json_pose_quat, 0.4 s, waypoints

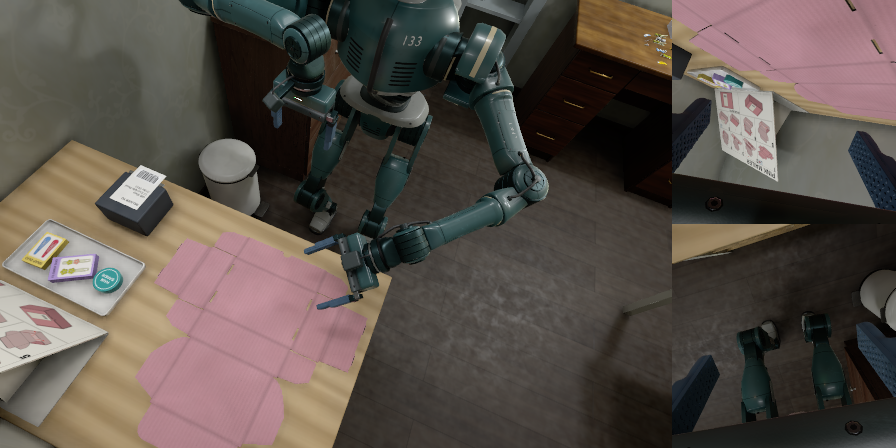R 412 -60 1076, 0 0 -100, 0 -100 0, 110. L 639 101 935, 50 -69 -53, 75 65 -14, 110. Base. Camera 900 179 1632, -49 -12 -86, -43 90 12
{"right": {"position": [0.412, -0.060, 1.076], "rotation": [0.000, 1.000, 0.000, 0.000], "gripper": 0.110}, "left": {"position": [0.639, 0.101, 0.935], "rotation": [0.411, 0.334, 0.809, -0.254], "gripper": 0.110}, "base": [0.000, 0.000, 0.000]}

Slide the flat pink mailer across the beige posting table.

{"left": {"position": [0.658, 0.108, 0.924], "rotation": [0.378, 0.509, 0.772, -0.052]}}
